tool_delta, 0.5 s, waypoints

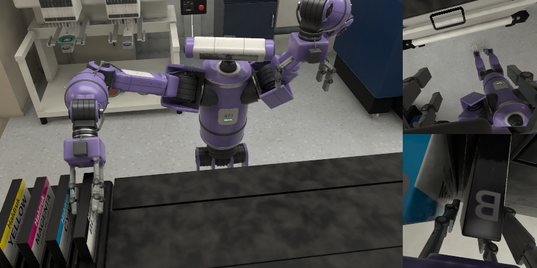R -288 711 572, 11 54 -83, 99 0 13, 39. L 301 612 951, 0 100 0, -99 0 -12, 128. Camera 788, 0 64 76, 100 1 0

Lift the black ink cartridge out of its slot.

R501501504500500500480 L500500500500500500500
